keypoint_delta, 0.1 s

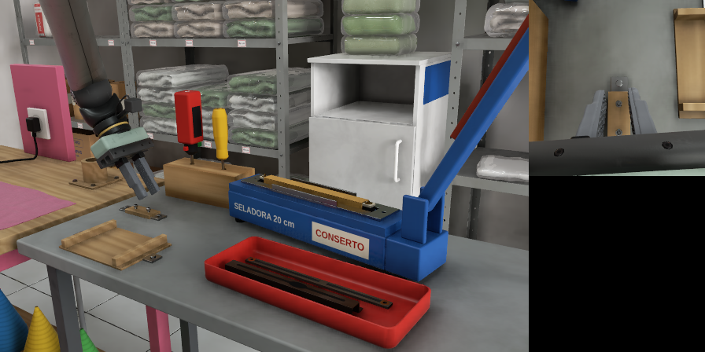R -237 316 967, 47 84 -28, -50 0 -86, 24. Base. Camera 1169, -1 29 96, 100 3 0

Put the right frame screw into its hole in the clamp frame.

R500504500500500500500500500 B500500500
